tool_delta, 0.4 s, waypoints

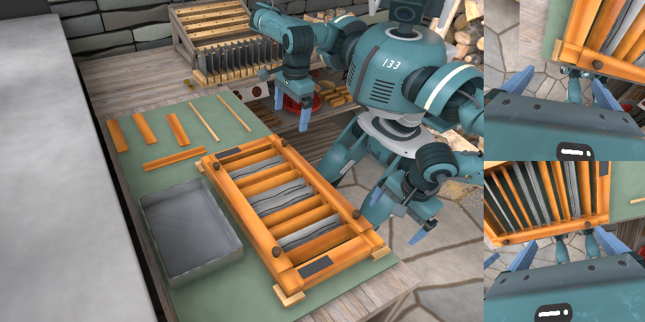R 133 502 769, 0 100 0, -46 0 89, 110. L 358 618 500, -4 99 14, -53 -14 84, 110. Base. Camera 1544, 0 66 76, 100 0 0

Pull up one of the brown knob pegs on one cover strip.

R500500500 L519582511515504509500 B500500500
